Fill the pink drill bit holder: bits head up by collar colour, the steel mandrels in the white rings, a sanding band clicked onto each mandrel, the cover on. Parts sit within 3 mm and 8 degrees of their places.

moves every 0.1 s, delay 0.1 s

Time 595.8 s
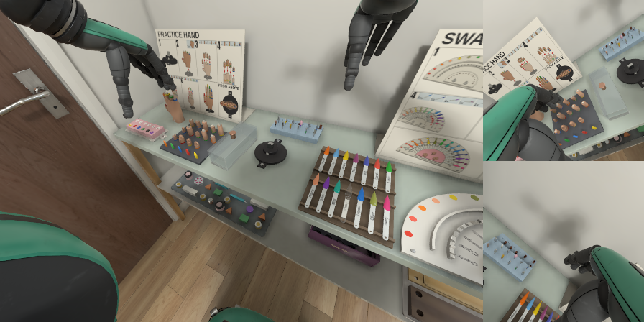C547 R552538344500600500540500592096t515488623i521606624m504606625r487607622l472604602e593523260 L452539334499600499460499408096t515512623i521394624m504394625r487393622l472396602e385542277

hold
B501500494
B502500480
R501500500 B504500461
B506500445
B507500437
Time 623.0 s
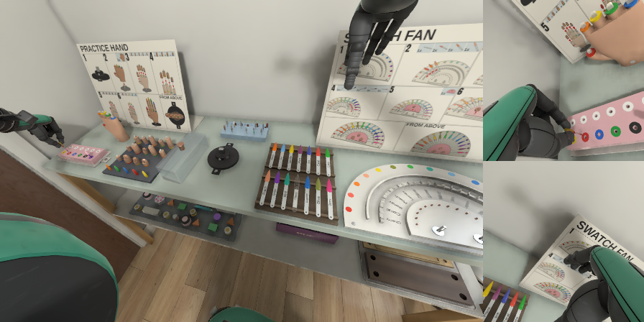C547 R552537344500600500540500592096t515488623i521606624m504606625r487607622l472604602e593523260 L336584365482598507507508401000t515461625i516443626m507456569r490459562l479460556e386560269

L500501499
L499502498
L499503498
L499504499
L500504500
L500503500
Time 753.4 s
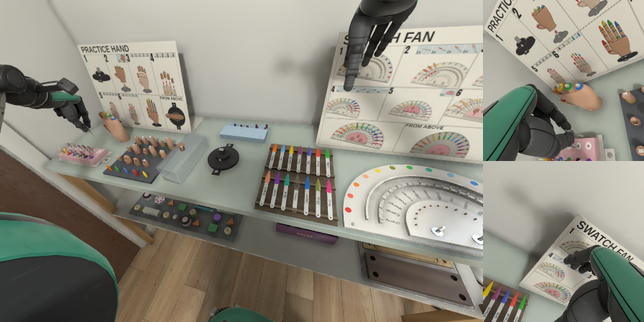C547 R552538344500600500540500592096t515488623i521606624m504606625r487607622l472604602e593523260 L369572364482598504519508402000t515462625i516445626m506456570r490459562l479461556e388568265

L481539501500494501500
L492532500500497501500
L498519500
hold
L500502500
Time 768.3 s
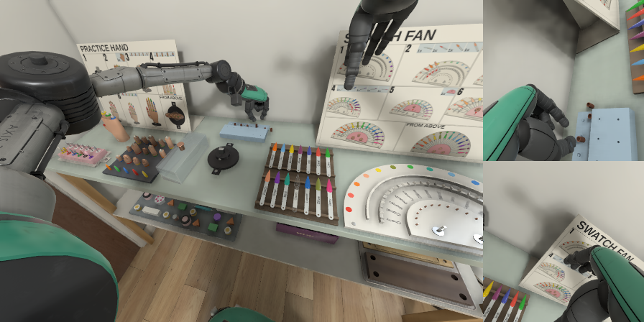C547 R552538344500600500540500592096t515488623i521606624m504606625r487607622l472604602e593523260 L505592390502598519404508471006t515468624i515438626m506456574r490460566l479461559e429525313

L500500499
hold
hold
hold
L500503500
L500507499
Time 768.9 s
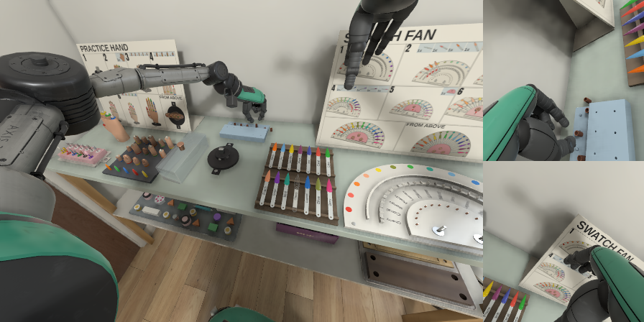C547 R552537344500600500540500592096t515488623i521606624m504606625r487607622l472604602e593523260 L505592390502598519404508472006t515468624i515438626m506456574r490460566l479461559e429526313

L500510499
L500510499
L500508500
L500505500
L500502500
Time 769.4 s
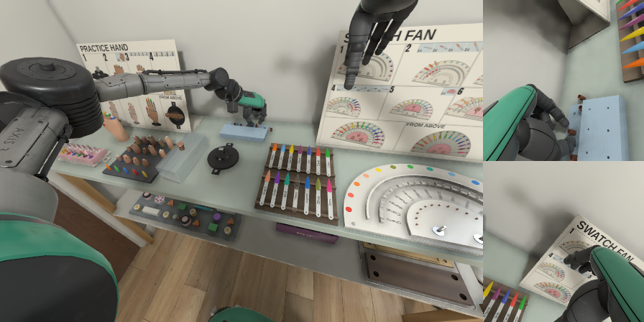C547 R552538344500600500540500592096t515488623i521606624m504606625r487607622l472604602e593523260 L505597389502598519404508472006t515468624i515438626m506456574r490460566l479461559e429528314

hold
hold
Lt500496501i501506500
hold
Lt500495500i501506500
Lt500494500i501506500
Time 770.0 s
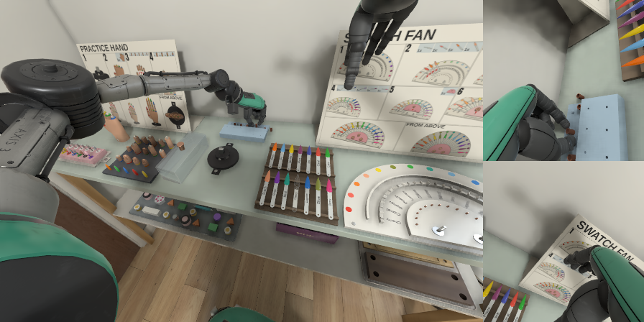C547 R552537344500600500540500592096t515488623i521606624m504606625r487607622l472604602e593523260 L505597390502598519404508472001t515465625i516443626m506456574r490460566l479461559e429528314

Lt500497499i500503499
Li500503498m500500499r500500499l500500499
Lm500500498
hold
Li500501499r500500499
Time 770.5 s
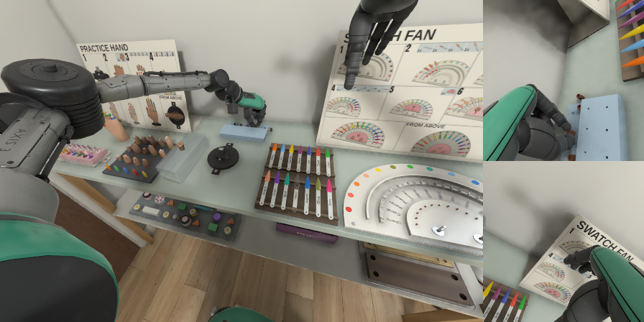C547 R552538344500600500540500592096t515488623i521606624m504606625r487607622l472604602e593523260 L505597390502598519404508472000t515464625i516444626m506456573r490460565l479461559e429528314

hold
hold
L500490500t501496499i501504499m500500499r500500499l500500499
L500479500m500500498r500500498l500500498
L498462499500497500500m500500497
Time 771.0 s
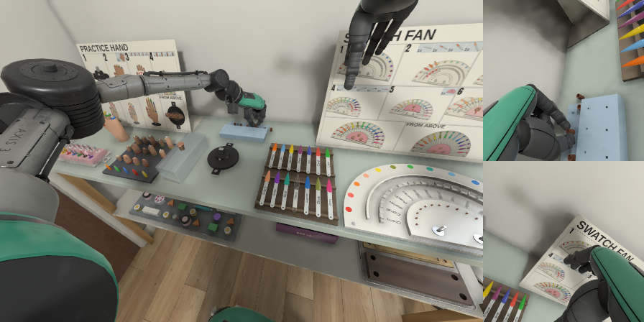C547 R552538344500600500540500592096t515488623i521606624m504606625r487607622l472604602e593523260 L505595390502598519404508472000t515464625i516444625m506456572r490460564l478461558e429526313

L494452497500494500500r500499498
L485446496500492500500
L475450494500490500500
L461460492499489500500
L451472490499489500500
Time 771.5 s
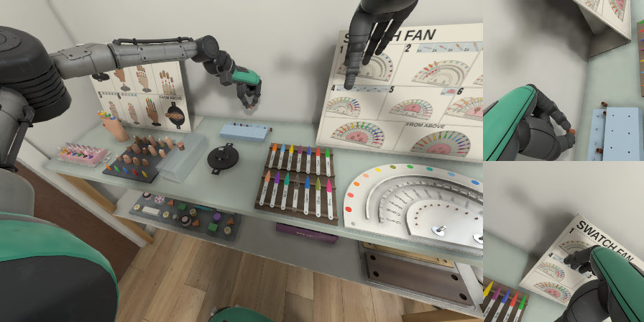C547 R552538344500600500540500592096t515488623i521606624m504606625r487607622l472604602e593523260 L498572388500598520409508460000t515464625i516444625m506456570r490459562l478461556e419514307

L444485488499489500500
L442493488500488500500
L441498487500487500500
L440500487499487501500
L440501487499487501500
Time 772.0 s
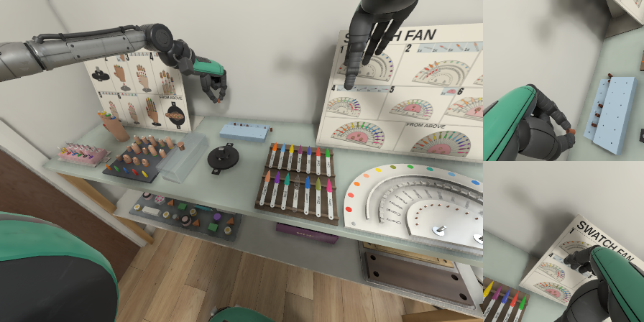C547 R552538344500600500540500592096t515488623i521606624m504606625r487607622l472604602e593523260 L470566382497598520419509442000t515464625i516444625m506456570r490459562l478461556e398517292

L441500488499487501500
L441500488499486500500
L440500488499486501500
L439501487499485501500
L440500487499485501500
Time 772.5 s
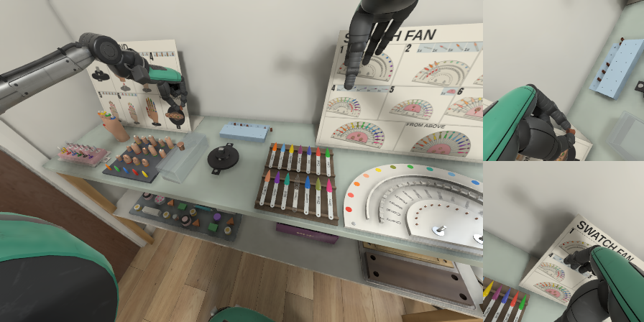C547 R552537344500600500540500592096t515488623i521606624m504606625r487607622l472604602e593523260 L441566375493598518434509425000t515464625i516444625m506456570r490459562l478461556e385538277

L440500487499485501500
L439500487499486501500e496532478
L439500487499486501500
L439500487499486501500
L439500488499486501500
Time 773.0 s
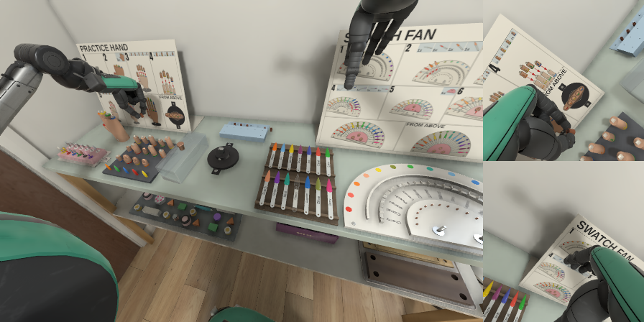C547 R552537343500600500540500592096t515488623i521606624m504606625r487607622l472604602e593523260 L411566368489598515455509411000t515464625i516444625m506456570r490459562l478461556e383555266

L439500489499486502500
L439500491499485502500
L438500493500486501500
L438500495500486501500e498499494
L438500498499487501500
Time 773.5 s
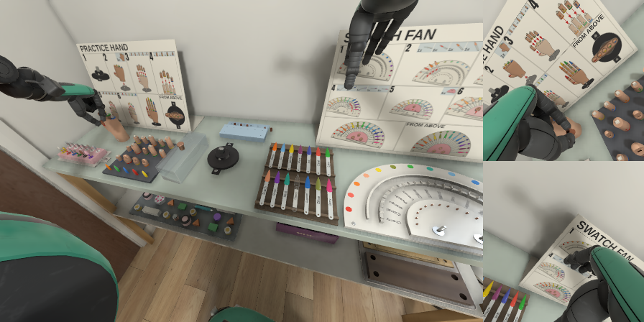C547 R552537343500600500540500592096t515488623i521606624m504606625r487607622l472604602e593523260 L381566363486598512478509403000t515464625i516444625m506456570r490459562l478461556e383560261

L439500502499487501500
L439500507500488501500
L440501513500488501500
L443503519500488501500
L446509522500489501500
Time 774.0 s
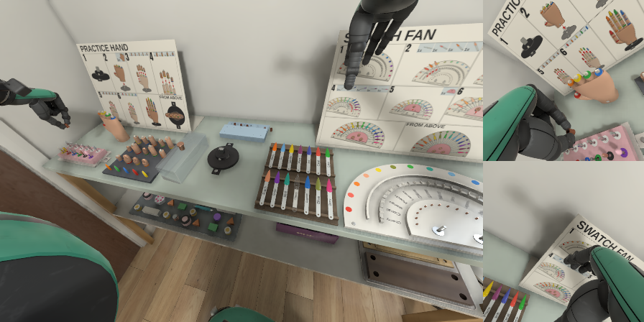C547 R552537344500600500540500592096t515488623i521606624m504606625r487607622l472604602e593523260 L352566366484598508499508400000t515464625i516444625m506456570r490459562l478461556e383551268

L449516522500490502500
L459527517501491502500
L471534512501492502500
L484534505501495502500
L492525502
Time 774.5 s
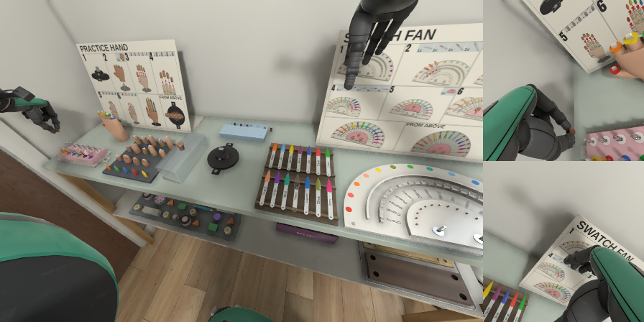C547 R552537344500600500540500592096t515488623i521606624m504606625r487607622l472604602e593523260 L332579374483598504514507401000t515464625i516444625m506456570r490459562l478461556e385539277

L498515500
hold
hold
hold
L500500499
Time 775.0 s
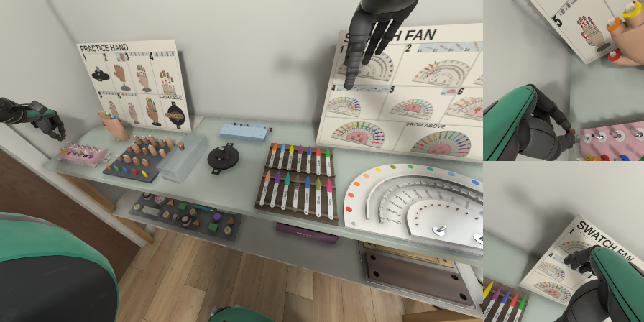C547 R552537344500600500540500592096t515488623i521606624m504606625r487607622l472604602e593523260 L331584375481598505515508401000t515464625i516444625m506456570r490459562l478461556e384540276

L501502497
L502503496
L502502496
L501502497
L500502499
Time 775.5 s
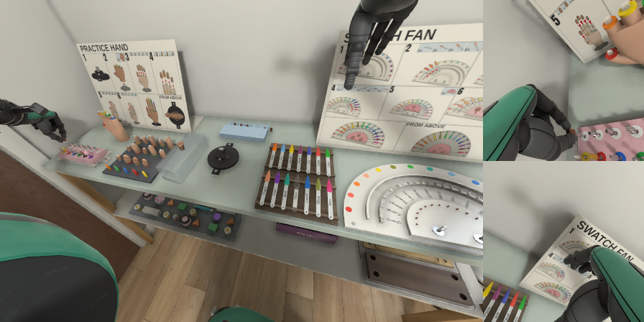C547 R552537344500600500540500592096t515488623i521606624m504606625r487607622l472604602e593523260 L332585373481598505515508401000t515464625i516444625m506456570r490459562l478461556e384544274

L500502500
L500502500
L500503500
L500504500
L499504500
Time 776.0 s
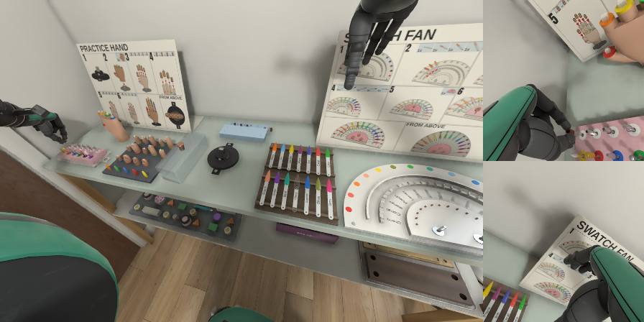C547 R552537344500600500540500592096t515488623i521606624m504606625r487607622l472604602e593523260 L332586373481598505515508401000t515464625i517444625m506456570r490459562l478461556e384544274

L499504500
L500503500e499496500
L500502500t500498499i500502499
Lt500501500i500501500
Li500499500
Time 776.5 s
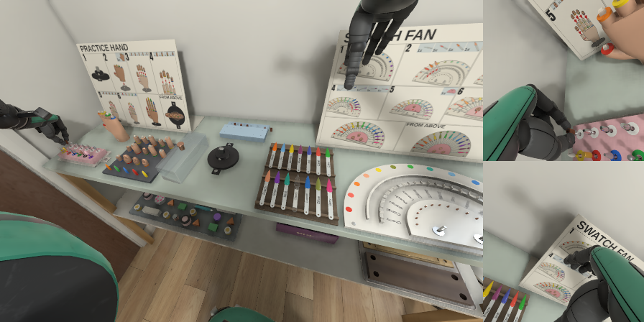C547 R552537344500600500540500592096t515488623i521606624m504606625r487607622l472604602e593523260 L331588373481598505515508401000t515464624i516444625m506456570r490459562l478461556e384543274

Lt500502500i500498500
Lt500502500i500497500
Lt500503500i499497500
Li499496500m500500502r500500501l500500501
Lt500501500r500500502l500500502
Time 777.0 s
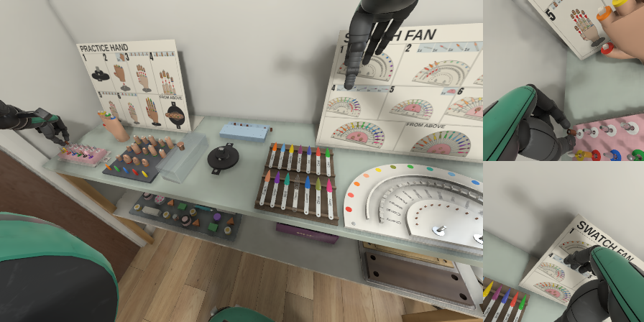C547 R552537344500600500540500592096t515488623i521606624m504606625r487607622l472604602e593523260 L331588373481598505515508401004t515467625i516441625m506456570r490459562l478461556e384543274

Lm500501503r500501503
Lm500500502r500501503l501500502
Lm500500502r500500502
Lr500500501
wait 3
Le501505501
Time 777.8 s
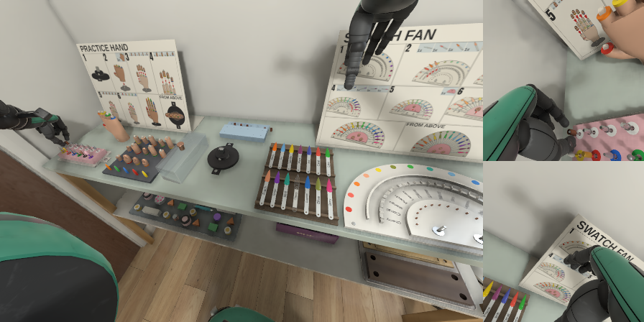C547 R552537344500600500540500592096t515488623i521606624m504606625r487607622l472604602e593523260 L331588373481598505515508401006t515468625i516439625m506456574r490460566l479461559e384543274

Le502509502
Le503512502
Le503511503
Le504512504
Le505513505
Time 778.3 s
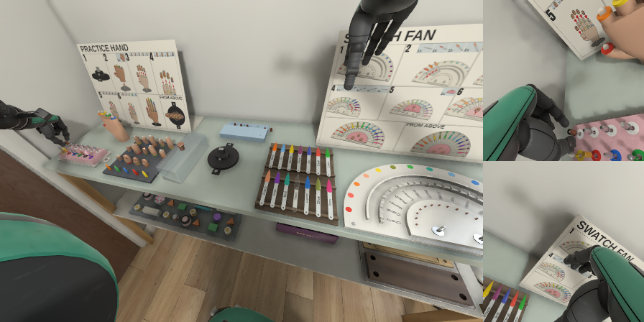C547 R552538344500600500540500592096t515488623i521606624m504606625r487607622l472604602e593523260 L331588373481598505515508401006t515468625i516438625m506456574r490460566l479461559e385548275

L501501499e504513505
Le505512505
Le506512507
L500499500e507511508
L500492500e504504507
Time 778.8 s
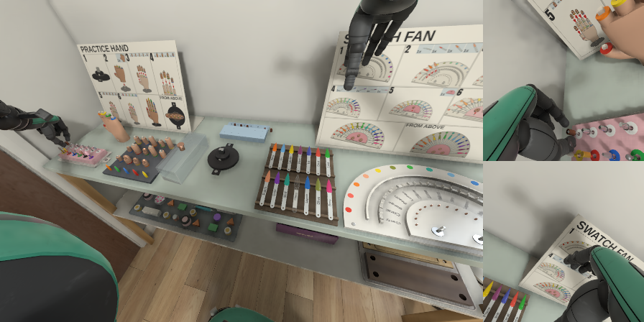C547 R552538344500600500540500592096t515488623i521606624m504606625r487607622l472604602e593523260 L332588373481598505515508401006t515468625i516438625m506456574r490460566l479461559e388554278

L501481500
L506466497500501500500
L512457494
L525456489500502499500
L538464484499502499500
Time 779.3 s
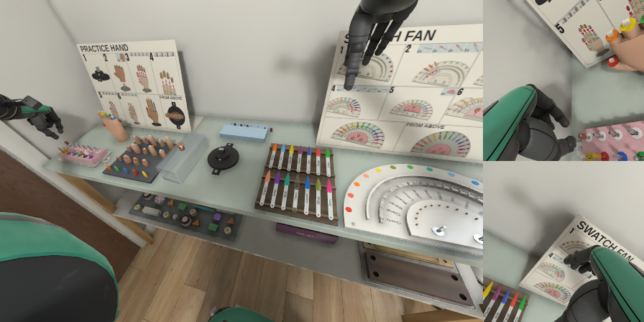C547 R552538344500600500540500592096t515488623i521606624m504606625r487607622l472604602e593523260 L335574372481598506514508401006t515468625i516438625m506456574r490460566l479461559e387553277

L547478479499503499500
L552488478
L555496480499502499500
L558498484499503499500
L560499490499504499500
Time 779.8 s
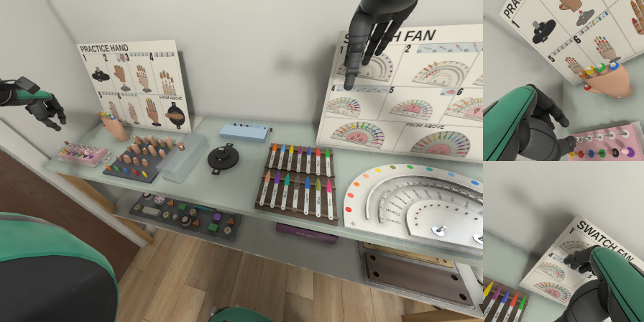C547 R552538344500600500540500592096t515488623i521606624m504606625r487607622l472604602e593523260 L359566363482598506510508401006t515468625i516438625m506456574r490460566l479461559e390569270

L561500495
L561500499499503498500
L561501502499504498500
L561500505500504498500
L561501506500504499500
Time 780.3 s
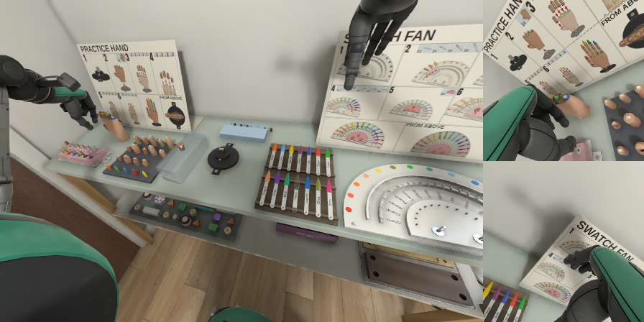C547 R552538344500600500540500592096t515488623i521606624m504606625r487607622l472604602e593523260 L389566362483598507505508400006t515468625i516438625m506456574r490460566l479461559e393573270

L560500508500503499500e499491511
L560500509500503499500
L560500510500504499500
L560500510500504499500
L560500510500504498500
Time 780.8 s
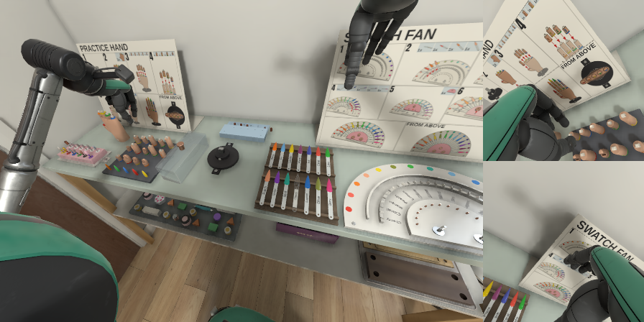C547 R552537343500600500540500592096t515488623i521606624m504606625r487607622l472604602e593523260 L419566366483598508499508400006t515468625i516438625m506456574r490460566l479461559e392565277

L560500509500503498500
L559500509500503498500e516488529
L559500510500503499500e527501532
L560501510500504499500e537511533
L561501510501504499500
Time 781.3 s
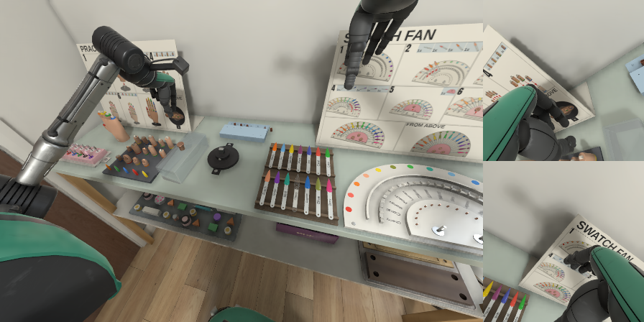C547 R552537344500600500540500592096t515488623i521606624m504606625r487607622l472604602e593523260 L448566371485599508495507400006t515468625i516438625m506456574r490460566l479461559e402562293

L560500509501504499500
L560499509501504499500
L559500508500503499500
L559500509500503499500
L559501509500503500500
